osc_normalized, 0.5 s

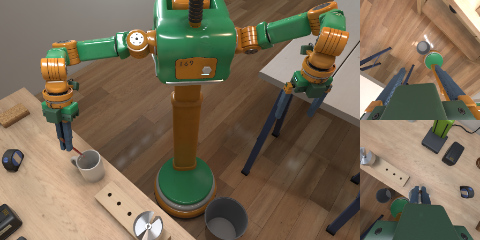R 362 -391 229, 32 -10 -94, -30 -95 0, 6. L 347 251 305, 0 0 -100, 0 -100 0, 80. Camera 814 -105 854, -64 5 -76, 7 100 1

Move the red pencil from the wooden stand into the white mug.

[0.001, -0.001, -0.269, 0.020, 0.095, 0.001, 1.00, -0.002, 0.001, 0.000, 0.000, 0.000, 0.000, -1.00]
